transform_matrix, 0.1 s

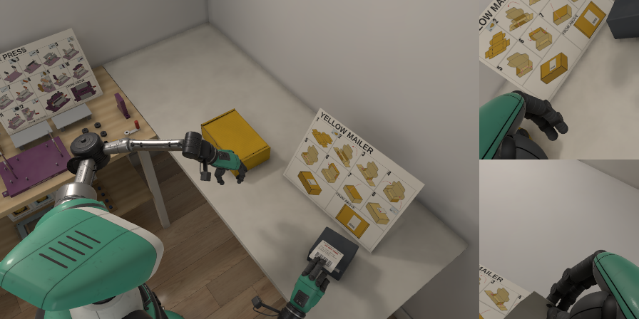R 570 -175 964, 94 29 -19, 18 5 98, 0, tips 15 43 123, 23 55 125, 6 53 125, -10 43 55, -22 42 51. L 530 211 966, 1 0 -100, -93 37 -1, 40, tips 15 -20 125, 24 -74 126, 6 -75 126, -10 -40 66, -22 -39 59. Base. Camera 117 -431 2061, 35 50 -79, 81 -58 -1
right matrix: -0.292 0.182 0.939 0.570 0.956 0.051 0.288 -0.175 0.004 0.982 -0.189 0.964; gripper: 0.000; thumb: 0.015 0.043 0.123; index: 0.023 0.055 0.125; middle: 0.006 0.053 0.125; ring: -0.010 0.043 0.055; little: -0.022 0.042 0.051
left matrix: -0.370 -0.929 0.005 0.530 -0.929 0.370 0.000 0.211 -0.002 -0.005 -1.000 0.966; gripper: 0.040; thumb: 0.015 -0.020 0.125; index: 0.024 -0.074 0.126; middle: 0.006 -0.075 0.126; ring: -0.010 -0.040 0.066; little: -0.022 -0.039 0.059
base: 0.000 0.000 0.000

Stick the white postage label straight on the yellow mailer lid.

right matrix: -0.293 0.182 0.939 0.570 0.956 0.051 0.288 -0.175 0.005 0.982 -0.189 0.963; thumb: 0.016 0.050 0.120; index: 0.023 0.052 0.124; middle: 0.006 0.049 0.123; ring: -0.010 0.044 0.055
left matrix: -0.370 -0.929 0.005 0.530 -0.929 0.370 0.000 0.210 -0.002 -0.005 -1.000 0.966; little: -0.021 -0.039 0.059
base: 0.002 0.006 0.000
